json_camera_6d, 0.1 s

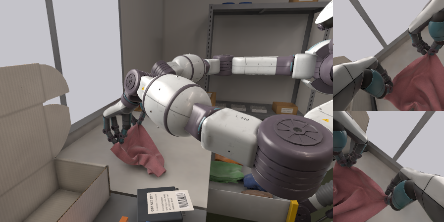R -132 48 971, -1 95 31, -100 -4 9, 0, tips 23 52 151, 29 73 155, 6 68 153. L -178 104 792, -1 95 31, 92 13 -38, 0, tips 22 -50 153, 30 -62 154, 6 -65 155. Base. Camera 1273, 1 -95 -31
{"right": {"position": [-0.132, 0.048, 0.971], "rotation": [-0.095, 0.310, -0.946, -0.995, -0.040, 0.087], "gripper": 0.000, "thumb": [0.023, 0.052, 0.151], "index": [0.029, 0.073, 0.155], "middle": [0.006, 0.068, 0.153]}, "left": {"position": [-0.178, 0.104, 0.792], "rotation": [0.400, -0.283, 0.872, 0.917, 0.134, -0.377], "gripper": 0.000, "thumb": [0.022, -0.050, 0.153], "index": [0.030, -0.062, 0.154], "middle": [0.006, -0.065, 0.155]}, "base": [0.000, 0.000, 0.000]}

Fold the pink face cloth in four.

{"right": {"position": [-0.124, 0.021, 0.969], "rotation": [-0.088, 0.311, -0.947, -0.996, -0.040, 0.079], "gripper": 0.000, "thumb": [0.025, 0.072, 0.143], "index": [0.030, 0.055, 0.148], "middle": [0.006, 0.062, 0.150]}, "left": {"position": [-0.171, 0.078, 0.790], "rotation": [0.407, -0.285, 0.868, 0.913, 0.136, -0.384], "gripper": 0.000, "thumb": [0.025, -0.076, 0.142], "index": [0.029, -0.047, 0.147], "middle": [0.007, -0.054, 0.149]}, "base": [0.000, 0.000, 0.000]}
